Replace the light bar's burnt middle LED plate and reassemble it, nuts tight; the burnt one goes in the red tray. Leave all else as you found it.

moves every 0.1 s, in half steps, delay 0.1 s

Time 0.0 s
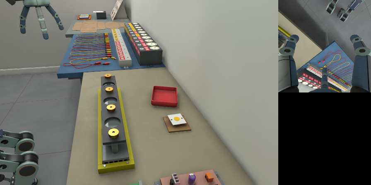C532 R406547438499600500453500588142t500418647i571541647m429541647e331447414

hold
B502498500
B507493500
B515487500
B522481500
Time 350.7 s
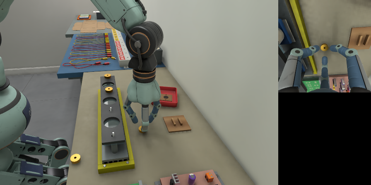C532 R502595360500600499591500458034t500475646i522513646m478513647e440476383

hold
hold
hold
R498510501502500499500
R497520499
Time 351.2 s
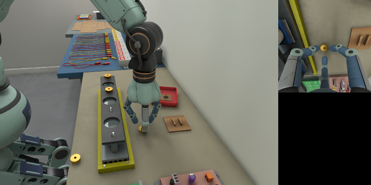C532 R502596360500600500591500458034t500475646i522513646m478513647e441477383

R499524498
R500524500
R501518502
R500510500
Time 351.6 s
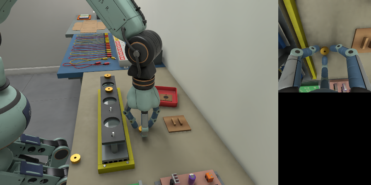C532 R502601360500600500591500458034t500475646i522513646m478513647e443479383

R500504500
hold
Rt500504500i497498500m504497500
hold
Rt500504500i497498500m504497500
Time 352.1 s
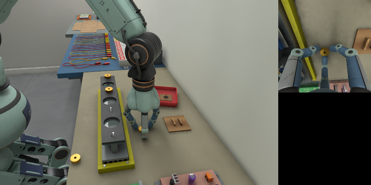C532 R502602360500600500591500458029t500478646i520512646m481511647e443479383

Rt500504500i497498500m504497500
Rt500504500i497498500m504498500
Rt500504500i497498500m504498500
Rt500499500i496498500m501500500
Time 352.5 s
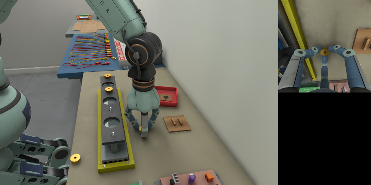C532 R502601360500600500591500458022t500482647i518510646m484509647e443479383

Rt500503499i496498499m505497498
Rt500508496i491495495m511494494
Rt500513494i486492492m516490491
Rt500513494i485492492m516491491
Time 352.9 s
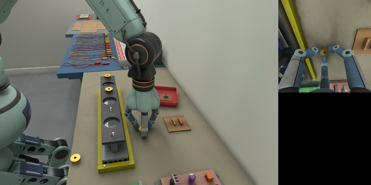C532 R502602360500600500591500458019t500482646i516509646m485508646e443479383

Ri486492492
hold
Rm515491491
hold
hold
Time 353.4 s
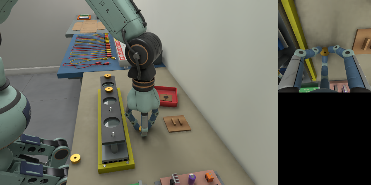C532 R502602360500600500591500458019t500483646i516509646m486508646e443479382

R500486500
R500470500
R500446500
R497428499
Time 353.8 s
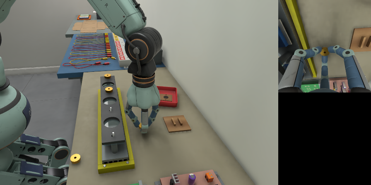C532 R502595360500600500591500458019t500483646i516509646m486508646e440476383

R488416499501490502500
R475414499501478502500
R452424498500470500500
R430436495500466500500
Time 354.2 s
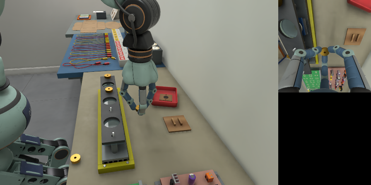C532 R496577359500600501596500471019t500483646i516509646m486508646e429465386

R421462495499466503500i486491492m514490492
R424484496499466503500
R445498497501466502500
R465502498501464502500
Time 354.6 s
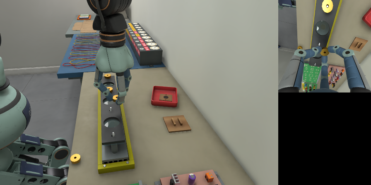C532 R481572359500600501600500496019t500483646i516509646m485508646e418458388

R483500497498464501500
R495500498498462501500
R498500501501440502500
R500500500501416502500
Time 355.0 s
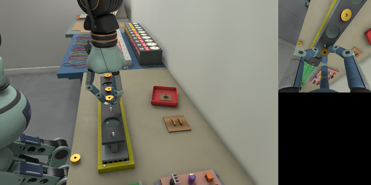C532 R479572358499600501595500531019t500483646i516509646m485508646e417457389

R500500500498404501500
R501500502498404501500
R501500502500402500500
R502500499500404500500
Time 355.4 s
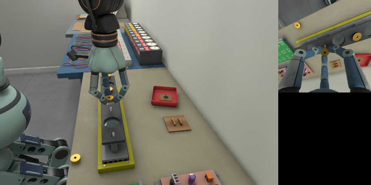C532 R479572359499600500550500587019t500483646i516509646m485508646e417457389

R499500498500404500500
R500500500500402500500
R500500500500404500500
R500500500498402501500
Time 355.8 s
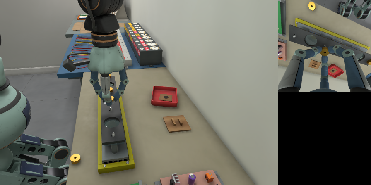C532 R479572358500600500480500598019t500483646i516509646m485508646e417457389

R500500500497402499500
R500500500499410498500
R498500501500444500500
R500500500500480500500
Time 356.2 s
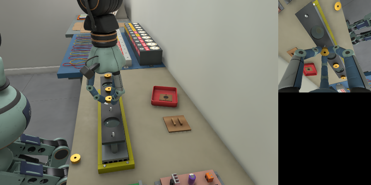C532 R479572358500600499427501569019t500483646i516509646m485508646e416457389

R500500500500496500500
hold
hold
R501512502
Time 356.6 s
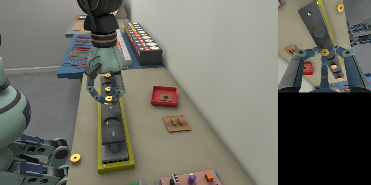C532 R479572358500600500426501567019t500483646i516509646m485508646e416457389

R502524504501500502500
R502528504
R501524502
R500518500
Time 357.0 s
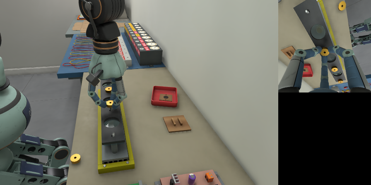C532 R479578359499600500426500567019t500483646i516509646m485508646e419459388

R500512500i486490492m514491492
hold
hold
hold
R500500500502546499500
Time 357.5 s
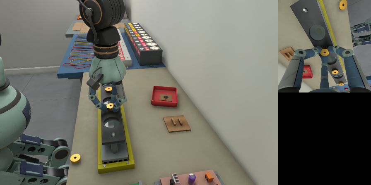C532 R479579359500600500426500567019t500483646i516509646m485508646e420459388

R502500499502594499500
R502502499500608500500
R500502500500608500500
R499500498502610499500
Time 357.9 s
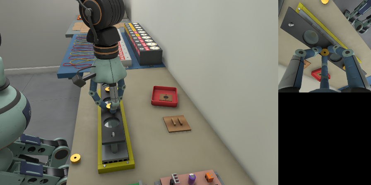C532 R479579359500600500482500598019t500483646i516508646m486508646e420459388

R499500498502610499500
R500502500500610500500
R500502500500612500500
R500500500502612499500
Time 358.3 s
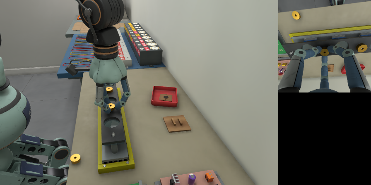C532 R479579359500600500561500580019t500482646i516508646m486508646e420459387

R498500501502612499500
R498502501502610499500
R498502501502610499500
R498500501502608499500
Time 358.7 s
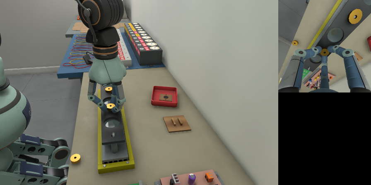C532 R479579358501600500600499508019t500483646i516508646m486508646e420459387

R498500501502610499500
R499502503500610500500
R499502503500610500500
R499500503502610499500
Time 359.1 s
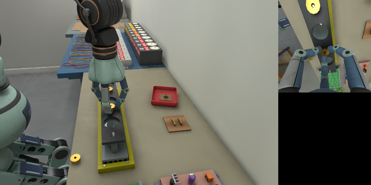C532 R479579358501600500580499439019t500483646i516508646m485508646e420459388

R501500502502610499500
R501502502502610499500
R501500502500612500500
R501500502500610500500
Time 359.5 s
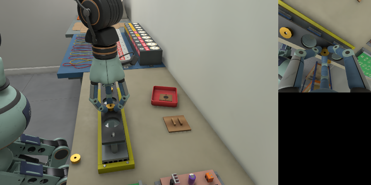C532 R479579359500600500498500400019t500483646i516508646m486508646e420459388

R501502502502610499500t500513494i485492492m513490493
R501500502501612497500
R503500501500610500500
R503502501500610500500
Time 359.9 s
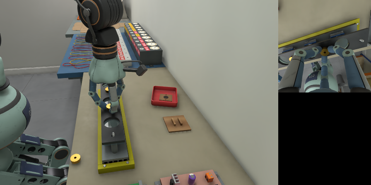C532 R479579359500600500424500435019t500483646i516509646m485508646e420459388

R501502502500610500500t500509495i489493494m510493494
R501500502500612500500t500503498i496497498m504498498
R502502499502604499500t500499500i501500500m499501500
R502502499500564500500t500497500i502502500m497501500
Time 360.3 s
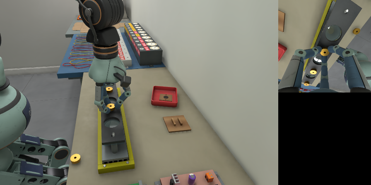C532 R479579359500600500401500511020t500482646i517509646m485508646e420459388

R500500500t500495500i504503500m495502500
R500500500500504500500t500494500i505504500m494503500
Ri503502500
Rm498502500
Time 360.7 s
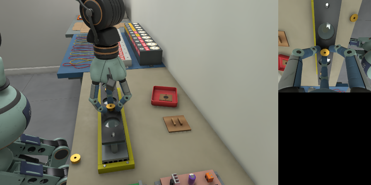C532 R479580359499600500405500530031t500476646i521512646m480511646e420459388

hold
R500500500500492500500
R500500500500450500500
R500500500500406500500
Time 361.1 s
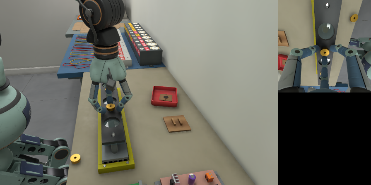C532 R479580359500600500403500524034t500475646i521512646m479512646e420459388

R500500500500384500500
R500500500500382500500
R500500500500380500500
R500500500500382500500
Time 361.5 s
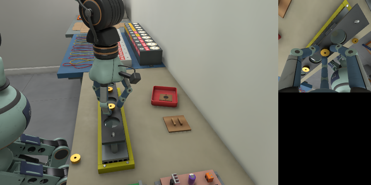C532 R479580359500600500418500443034t500475646i521512646m479512646e420459388

R500500500500380500500
R499500498497382499500
R499500498497380499500
R500500500500382500500
